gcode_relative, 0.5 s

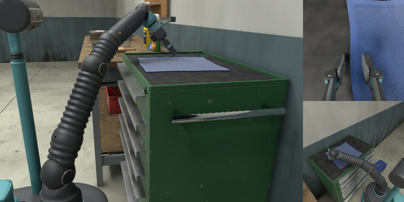R 594 331 994, 61 -16 -77, -16 -98 8, 30. Camera 215 -871 1161, 21 92 -32, 98 -22 1

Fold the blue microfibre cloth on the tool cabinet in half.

G91 G1 X1.9 Y1.2 Z-13.6 A0.1 B1.7 C0.0 S29.5
